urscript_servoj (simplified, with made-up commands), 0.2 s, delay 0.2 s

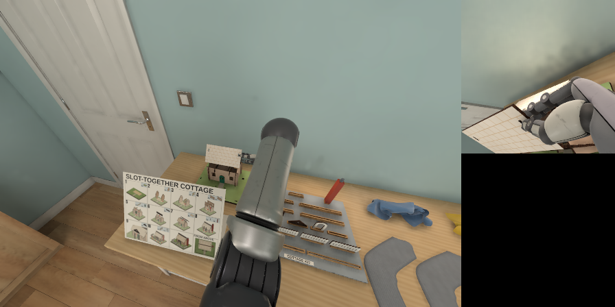R joints 11 117 72 90 -77 66 150, 175 -660 211, 100 1 2, 2 -81 -59, 0, tips 13 32 104, 21 42 105, 7 44 105, -8 35 48. Torso joints 832. Base. Head -75 40. Camera 72 -85 715, 20 -74 -64, -96 -27 0
servoj([0.1985, 2.0401, 1.2565, 1.5640, -1.3493, 1.1591, 2.6147])
rq_move(255)
set_thumb([0.013, 0.032, 0.104])
set_index([0.021, 0.042, 0.105])
set_middle([0.007, 0.044, 0.105])
set_ring([-0.008, 0.035, 0.048])
set_torso([0.832])
set_base([0.000, 0.000, 0.0000])
set_head([-1.3008, 0.6983])

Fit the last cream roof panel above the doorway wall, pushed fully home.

servoj([0.2095, 1.9888, 1.2342, 1.5679, -1.3940, 1.1725, 2.7214])
set_thumb([0.017, 0.060, 0.089])
set_index([0.015, 0.027, 0.098])
set_middle([0.004, 0.031, 0.097])
set_ring([-0.008, 0.036, 0.047])
set_head([-1.2989, 0.6986])
